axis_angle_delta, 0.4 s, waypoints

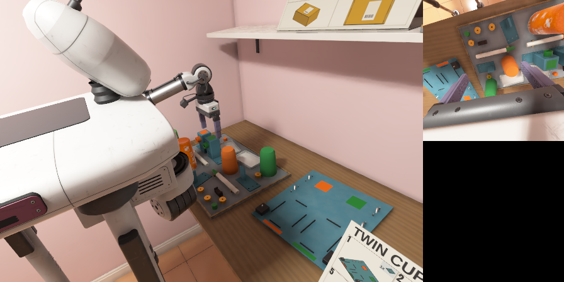R 507 255 1090, -1 0 -100, 0 100 0, 110. Base. Camera 141 -529 1508, 37 80 -48, 86 -48 -15

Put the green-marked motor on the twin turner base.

position: 5.6 12.0 -6.7; rotation: 0.76 -0.28 -0.59 0.5; gripper: 7.6
base: 0.0 0.0 0.0
